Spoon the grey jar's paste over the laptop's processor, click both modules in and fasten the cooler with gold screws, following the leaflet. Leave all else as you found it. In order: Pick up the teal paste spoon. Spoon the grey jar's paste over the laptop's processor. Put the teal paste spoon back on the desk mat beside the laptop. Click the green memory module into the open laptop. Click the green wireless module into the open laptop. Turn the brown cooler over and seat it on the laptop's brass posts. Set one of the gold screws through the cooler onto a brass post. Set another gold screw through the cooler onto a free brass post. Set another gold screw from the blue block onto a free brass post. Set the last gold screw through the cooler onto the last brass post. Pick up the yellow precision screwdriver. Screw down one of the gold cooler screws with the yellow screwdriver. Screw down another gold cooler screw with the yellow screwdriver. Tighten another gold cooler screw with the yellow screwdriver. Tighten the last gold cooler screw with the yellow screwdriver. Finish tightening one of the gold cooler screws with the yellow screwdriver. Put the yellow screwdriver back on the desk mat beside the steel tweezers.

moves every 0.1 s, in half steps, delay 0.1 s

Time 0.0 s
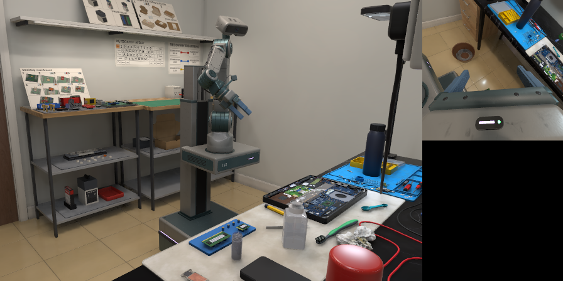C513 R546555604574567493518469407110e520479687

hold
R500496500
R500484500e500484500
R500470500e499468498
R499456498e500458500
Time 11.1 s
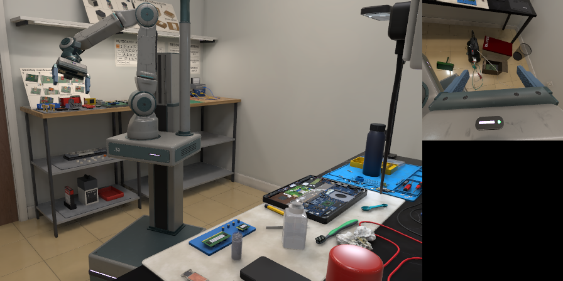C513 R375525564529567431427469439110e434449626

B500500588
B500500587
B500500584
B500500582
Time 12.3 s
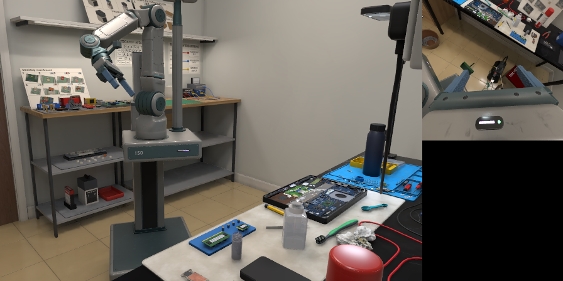C513 R431525543565567464479469407110e440449629

B500500534
R498500501 B500500526
B500500518
B500500510
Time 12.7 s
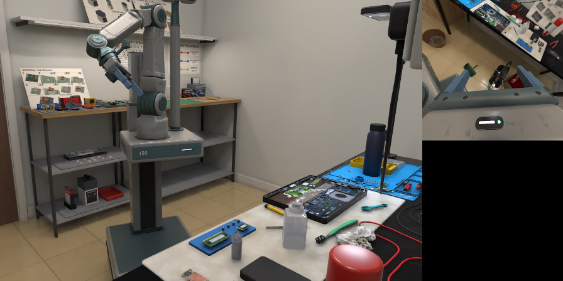C513 R439526543568567470488469406110e441449629

hold
hold
hold
B502500503
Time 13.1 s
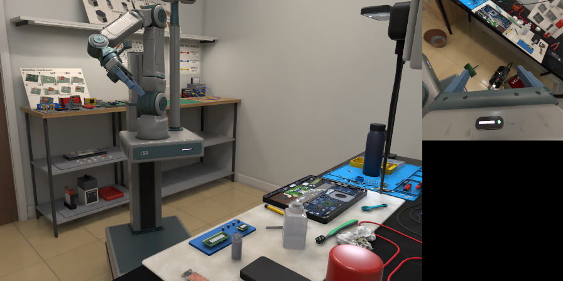C513 R440525543569567471489469405110e441449629

B510500513
B522501530
B534501547
R503502498 B544502559
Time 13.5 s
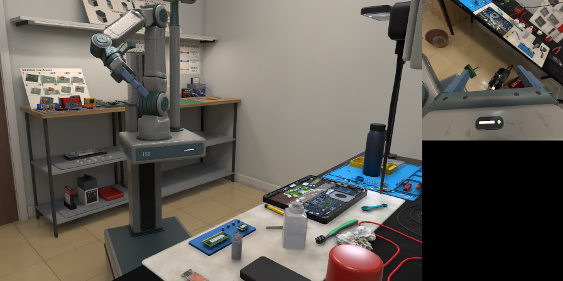C513 R448525539570566474494469405110e443449626

B550503566
R503500498 B552503570
B549503567
B543503558
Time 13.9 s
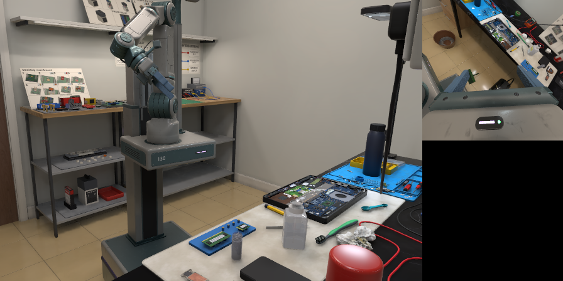C513 R477526525574567488513469406110e454449610

B534502546
B523501528
B510501511
R494498502
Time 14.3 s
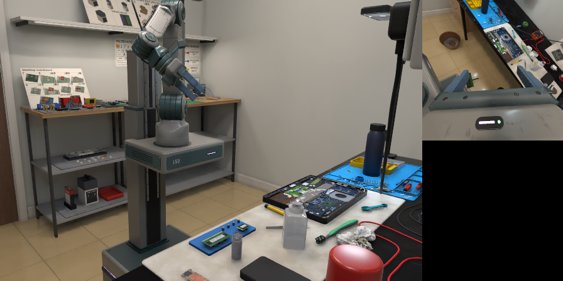C513 R496526519574567498524470408110e464449600

hold
hold
hold
hold
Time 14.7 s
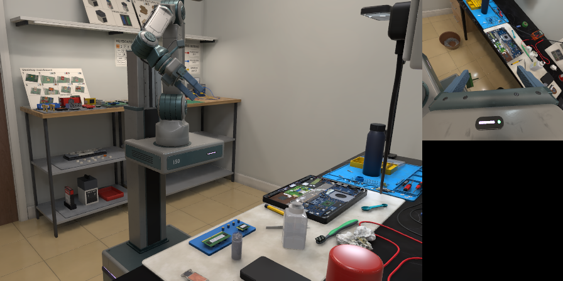C513 R495525519575567497524469408110e465449600

B500500500
R504502495
R510506483504502502500
R521512466508506504500
R534520447509510506500
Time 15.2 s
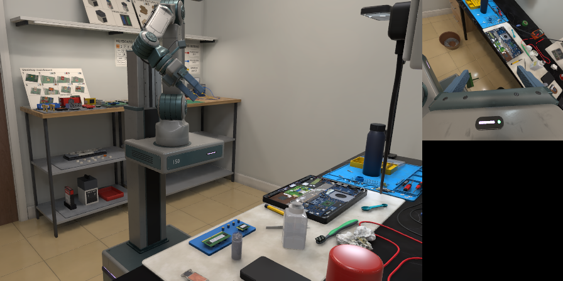C513 R496526517574567498523471407110e465449598

R550530434513512508500
R567538425514514510500
R586548417514518510500
R606556418514520510500e534516404
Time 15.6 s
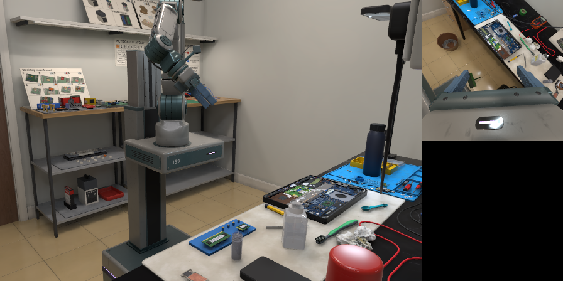C513 R508533503569572498516482403110e466449584

R624564422514522510500e552522403
R639570434512522511500e567528408
R645574446511522509500e576536416
R648576461510522508500e582542429
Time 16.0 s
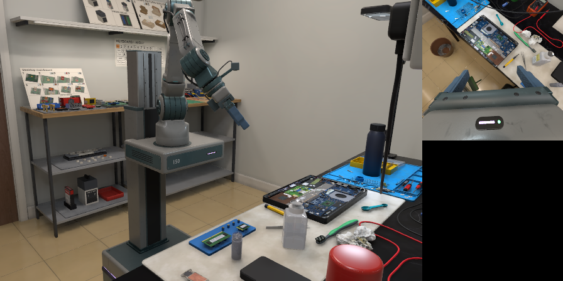C513 R534547487562578496503493400110e475454564

R644576476507520507500e585544444
R634570490505518504500
R616560500504516502500
R594550506503514501500
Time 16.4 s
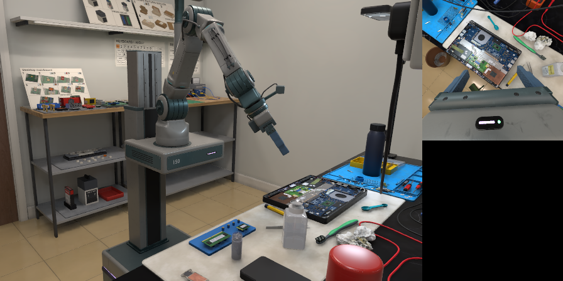C513 R563563483558581493490499401110e493463551

R566536508501510502500
R539522507500506500500
hold
R503502501
